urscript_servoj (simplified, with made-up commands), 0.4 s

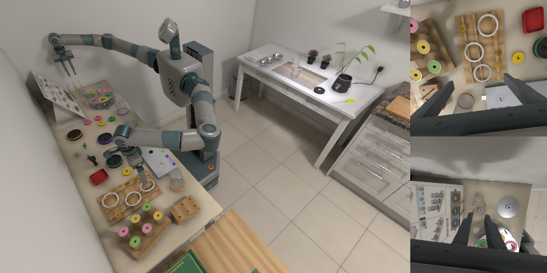R joints 101 73 -89 63 -93 102 -95, 547 -730 190, 0 0 -100, -100 9 0, 30. L joints 103 61 -94 101 -82 96 -139, 581 403 178, 0 0 -100, 0 -100 0, 128. Torso joints 684. Base. Camera 706 1057 1048, -44 -53 -72, -77 64 0
right: servoj([1.7671, 1.2697, -1.5462, 1.1006, -1.6188, 1.7846, -1.6517])
right: rq_move(195)
left: servoj([1.7977, 1.0606, -1.6437, 1.7677, -1.4388, 1.6712, -2.4321])
left: rq_move(0)
set_torso([0.684])
set_base([0.000, 0.000, 0.0000])

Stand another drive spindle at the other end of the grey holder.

right: servoj([1.7424, 1.2794, -1.5476, 1.1148, -1.6111, 1.7578, -1.6455])
set_base([0.000, 0.000, -0.0006])
